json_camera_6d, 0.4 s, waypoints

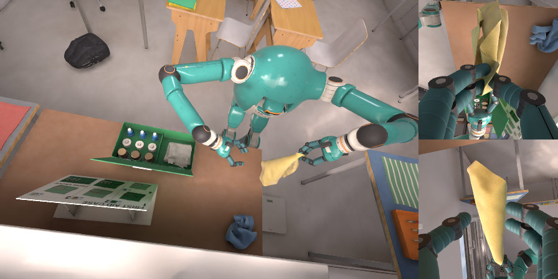R 148 77 862, 76 42 49, 23 -89 40, 42, tips 0 -30 145, 12 29 147, -12 29 146. L 370 69 763, -49 34 80, -11 89 -45, 0, tips 0 4 147, 12 -5 147, -12 -6 148. Base. Camera 1028, 18 -43 -89
{"right": {"position": [0.148, 0.077, 0.862], "rotation": [-0.603, 0.194, 0.774, 0.233, -0.885, 0.403], "gripper": 0.042, "thumb": [0.000, -0.030, 0.145], "index": [0.012, 0.029, 0.147], "middle": [-0.012, 0.029, 0.146]}, "left": {"position": [0.370, 0.069, 0.763], "rotation": [0.866, 0.309, 0.393, -0.113, 0.887, -0.448], "gripper": 0.000, "thumb": [0.000, 0.004, 0.147], "index": [0.012, -0.005, 0.147], "middle": [-0.012, -0.006, 0.148]}, "base": [0.000, 0.000, 0.000]}

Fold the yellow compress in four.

{"right": {"position": [0.147, 0.089, 0.885], "rotation": [-0.492, 0.322, 0.809, 0.151, -0.883, 0.444], "gripper": 0.042, "thumb": [0.000, -0.031, 0.146], "index": [0.012, 0.030, 0.146], "middle": [-0.012, 0.029, 0.146]}, "left": {"position": [0.373, 0.067, 0.758], "rotation": [0.856, 0.314, 0.411, -0.114, 0.890, -0.442], "gripper": 0.000, "thumb": [0.000, -0.007, 0.142], "index": [0.012, 0.002, 0.144], "middle": [-0.012, 0.003, 0.144]}, "base": [0.000, 0.000, 0.000]}
